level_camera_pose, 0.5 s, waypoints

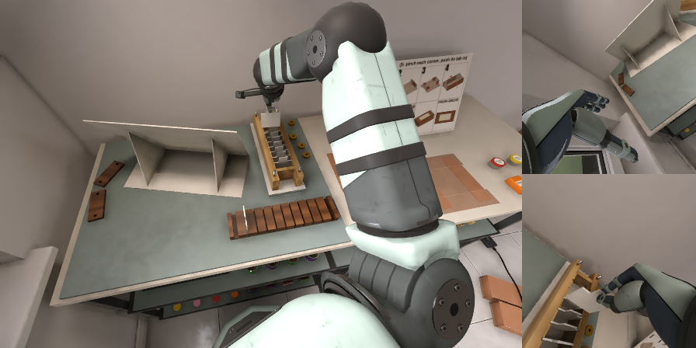R 32 464 619, 7 100 6, 10 -6 99, 0, tips 13 33 104, 15 44 106, 5 37 52, -8 36 47. L -466 322 38, 0 100 -1, 29 -1 -96, 81, tips 13 10 103, 18 -89 104, 3 -89 105, -11 -90 102. Base. Head -31 53. Camera 673, 0 80 60, 100 0 0
R508616405507600506510494599000t500500500i500500500m500500500r500500500 L383581260500600499529499404081t500500500i500500500m500500500r500500500 B500500500 E500500

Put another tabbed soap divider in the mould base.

R509623415506600507492494599000t502510497i501490496 L384581260
